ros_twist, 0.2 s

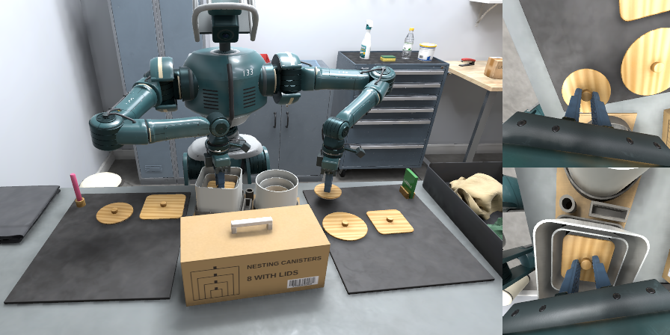R 288 -61 89, 1 -1 -100, 99 10 1, 23. L 333 293 67, 0 0 -100, 86 -50 0, 18. Base. Camera 1248 -148 696, -85 17 -49, 19 98 0

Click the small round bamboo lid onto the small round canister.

right_twist: {linear: {x: 0.000, y: 0.002, z: 0.012}, angular: {x: 0.00, y: 0.00, z: 0.00}}
right_gripper: {position: 0.033}
left_twist: {linear: {x: 0.002, y: -0.050, z: 0.198}, angular: {x: 0.00, y: 0.00, z: 0.00}}
left_gripper: {position: 0.009}
cmd_vel: {linear: {x: 0.000, y: 0.000}, angular: {z: 0.00}}
